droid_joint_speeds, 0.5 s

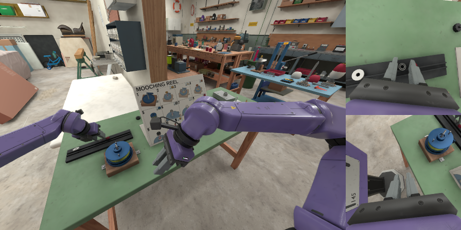R joints 140 53 70 130 122 65 -41, 333 -28 162, -1 58 -81, 100 1 0, 18. L joints 114 49 64 89 76 68 21, 651 253 41, 45 -12 -88, -2 -99 12, 32. Torso joints 613. Base. Camera 135 -22 495, 79 -20 -58, -25 -97 0

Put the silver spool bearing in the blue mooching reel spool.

[0.00, 0.00, 0.00, 0.00, 0.00, 0.00, 0.00, 0.81, 0.00, -0.01, 0.00, -0.01, 0.00, 0.00, 0.00, 0.87, 0.000, 0.000, 0.000, 0.000]
